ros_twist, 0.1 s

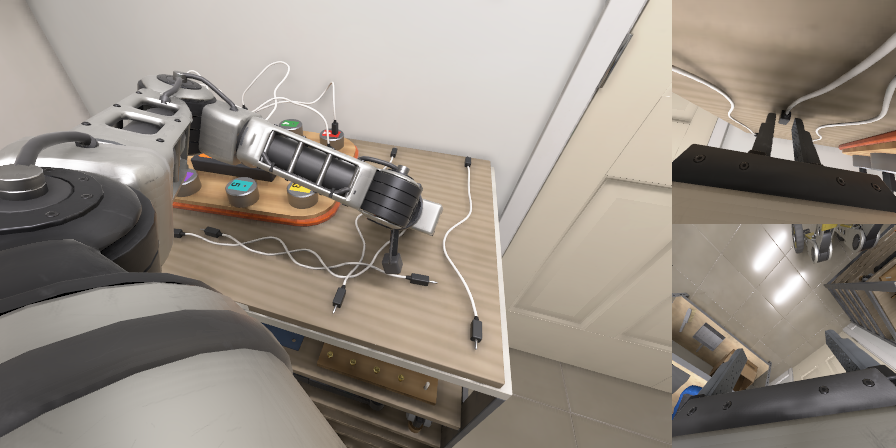R 343 -381 292, 0 0 -100, 0 100 0, 110. L 481 292 38, 67 24 -70, -34 94 0, 24. Base. Head 49 44. Camera 94 62 424, 48 55 -69, 75 -66 0

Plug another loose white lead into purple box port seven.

right_twist: {linear: {x: 0.000, y: 0.000, z: 0.000}, angular: {x: 0.00, y: 0.00, z: 0.00}}
right_gripper: {position: 0.110}
left_twist: {linear: {x: 0.000, y: 0.000, z: 0.000}, angular: {x: 0.00, y: 0.00, z: 0.00}}
left_gripper: {position: 0.024}
cmd_vel: {linear: {x: 0.000, y: 0.000}, angular: {z: 0.00}}
head: {pan: 0.00, tilt: 0.00}
